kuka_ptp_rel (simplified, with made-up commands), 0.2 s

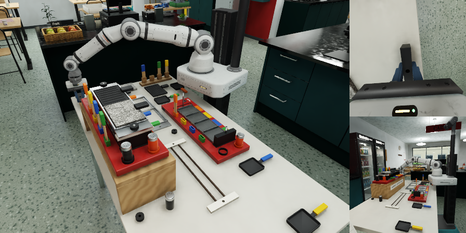R joints 36 72 50 0 58 74, 645 -428 37, 0 0 -100, 94 -35 0, 21. Torso joints 611. Base. Camera 1109 809 719, -59 -58 -56, -70 72 0

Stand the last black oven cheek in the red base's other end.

PTP_REL {A1 0.06, A2 -1.34, A3 1.18, A4 0.00, A5 0.13, A6 -0.06}
GRIP(0.0)
